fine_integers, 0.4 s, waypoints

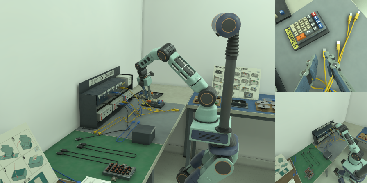R 500 -343 918, -12 -35 -93, -95 32 0, 23. Base. Camera -80 1624 1536, 31 -91 -27, -95 -33 2
49992,-34337,91799,16467,-22819,3143,2280,0,0,0

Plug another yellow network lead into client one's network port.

49117,-34836,86655,13509,-25399,1870,2282,2,-1,0
